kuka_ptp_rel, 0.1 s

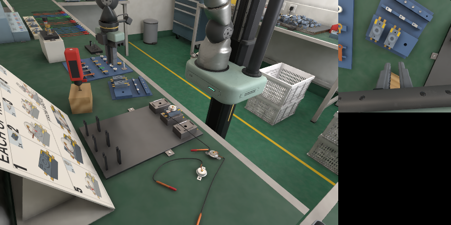R joints 5 23 -14 113 8 44 -41, 480 -129 150, 1 0 -100, -31 95 0, 15. Torso joints 465. Base. Camera 772 632 503, -50 -63 -60, -82 57 8

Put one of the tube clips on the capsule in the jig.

PTP_REL {A1 -1.06, A2 0.02, A3 -0.65, A4 2.37, A5 0.56, A6 -2.12, A7 3.60}
